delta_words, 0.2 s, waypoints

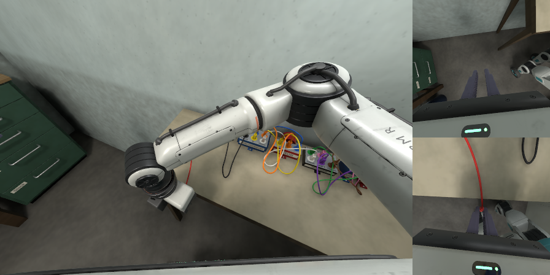R -76 483 140, 11 99 4, 87 -8 -49, 11. L -561 290 255, 7 99 16, 92 0 -39, 21. Base. Head -2 50. Camera 1338, 0 76 65, 100 0 0

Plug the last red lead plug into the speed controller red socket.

R right 3 up 48 away 5 tipaway 0 close 11 L right 0 B500500500
